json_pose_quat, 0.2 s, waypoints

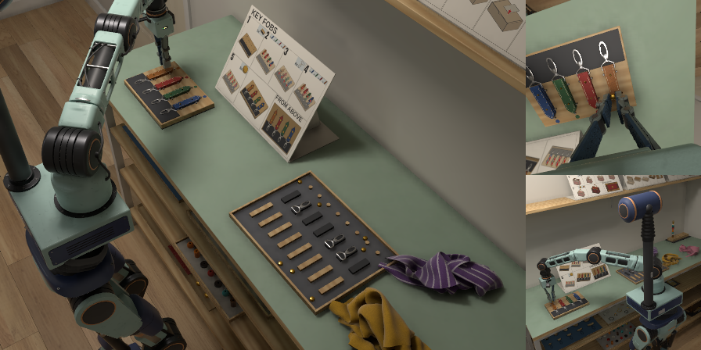R 504 518 924, 3 -1 -100, 0 100 -1, 12. Base. Camera -196 -1124 2211, 38 58 -72, 83 -55 0
{"arm": {"position": [0.504, 0.518, 0.924], "rotation": [0.014, 0.000, 1.000, -0.004], "gripper": 0.012}, "base": [0.000, 0.000, 0.000]}

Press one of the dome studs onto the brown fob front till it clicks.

{"arm": {"position": [0.506, 0.522, 0.922], "rotation": [0.015, -0.001, 1.000, 0.000], "gripper": 0.007}}
